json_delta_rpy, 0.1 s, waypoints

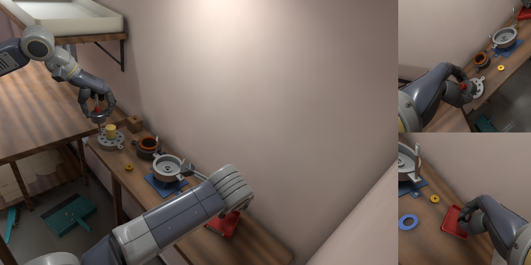R 654 -250 51, 0 0 -100, 97 26 0, 8, tips 15 35 124, 24 58 126, 6 58 125, -10 43 56, -22 42 51. L 540 196 153, 0 0 -100, -97 26 0, 37, tips 15 -21 124, 23 -72 125, 6 -72 126, -10 -42 56, -22 -42 51. Base. Camera 268 -427 587, 63 51 -59, 70 -70 16

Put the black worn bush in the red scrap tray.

{"right": {"position": {"x": -1.7, "y": -1.9, "z": -26.4}, "rotation": {"roll": -0.1, "pitch": -0.4, "yaw": -0.5}, "grip": 0.00, "thumb": {"thumb_x": 1.0, "thumb_y": 11.5, "thumb_z": -4.0}, "index": {"index_x": -2.0, "index_y": -7.5, "index_z": -3.0}, "middle": {"middle_x": -0.4, "middle_y": -6.5, "middle_z": -3.0}, "ring": {"ring_x": -0.4, "ring_y": -0.4, "ring_z": -0.5}, "little": {"little_x": 0.7, "little_y": -0.9, "little_z": 0.6}}, "left": {"position": {"x": -0.1, "y": -0.4, "z": 1.3}, "grip": 0.23, "thumb": {"thumb_x": 1.7, "thumb_y": -28.3, "thumb_z": -8.0}, "index": {"index_x": -1.0, "index_y": 15.8, "index_z": -4.0}, "middle": {"middle_x": 0.5, "middle_y": 14.0, "middle_z": -4.2}, "ring": {"ring_x": -0.1, "ring_y": 0.2, "ring_z": 0.3}, "little": {"little_x": 0.5, "little_y": 0.4, "little_z": 0.2}}, "base": {"forward": 0.2, "left": 0.0, "turn_left": 0.0}}
